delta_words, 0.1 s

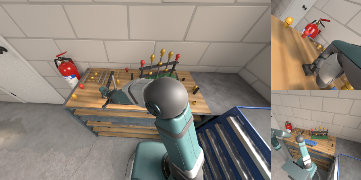R -250 565 440, -30 90 31, -63 -43 65, 0, tips 21 44 80, 18 48 125, 6 44 75. Base. Head 13 49. Camera 595, 0 75 66, 100 0 0

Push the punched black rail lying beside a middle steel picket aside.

R left 14 down 4 near 5 ccw 1t500501500i500500500m500500500 B500500500
